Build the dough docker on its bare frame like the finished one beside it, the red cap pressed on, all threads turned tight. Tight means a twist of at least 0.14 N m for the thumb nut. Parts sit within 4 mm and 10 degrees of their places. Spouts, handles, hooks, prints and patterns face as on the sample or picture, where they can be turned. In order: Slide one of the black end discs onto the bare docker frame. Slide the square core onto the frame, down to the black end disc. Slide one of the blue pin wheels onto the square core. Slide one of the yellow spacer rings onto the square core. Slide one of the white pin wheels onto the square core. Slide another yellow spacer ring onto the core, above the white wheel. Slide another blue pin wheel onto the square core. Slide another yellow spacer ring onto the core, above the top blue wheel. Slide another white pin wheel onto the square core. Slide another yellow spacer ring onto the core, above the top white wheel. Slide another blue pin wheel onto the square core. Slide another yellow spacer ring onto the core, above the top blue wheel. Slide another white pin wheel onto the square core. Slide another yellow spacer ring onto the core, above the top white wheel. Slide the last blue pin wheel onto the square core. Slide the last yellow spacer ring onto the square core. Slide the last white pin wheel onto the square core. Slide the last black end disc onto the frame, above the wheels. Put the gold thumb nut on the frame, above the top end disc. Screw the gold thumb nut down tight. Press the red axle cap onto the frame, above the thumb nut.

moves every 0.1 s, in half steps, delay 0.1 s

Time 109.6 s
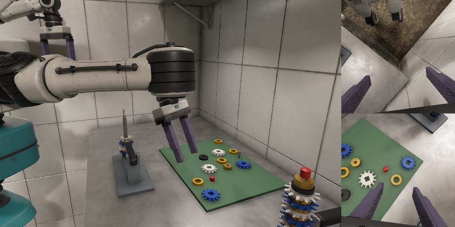C517 R515583400533591474438500422067e500510343 L381520482500600500408500539128e309472474

R530542483
R514524492
hold
hold
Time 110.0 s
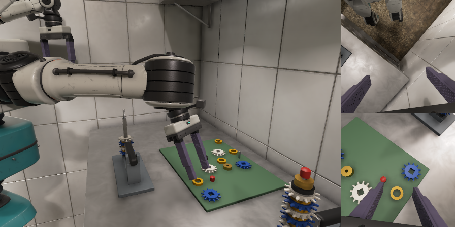C517 R522592395533591474438500422067e499513340 L381520482500600500408500539128e309472474

hold
hold
R500518500500500500477
R500534500
R500536500
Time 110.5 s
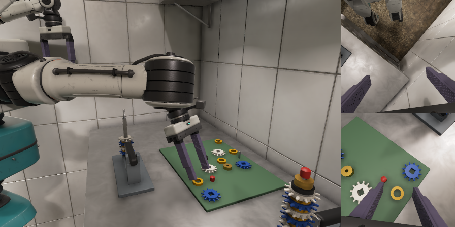C517 R522594395533591474438500421067e499513340 L381520482500600500408500539128e309472474

R497528501
R498516499
hold
hold
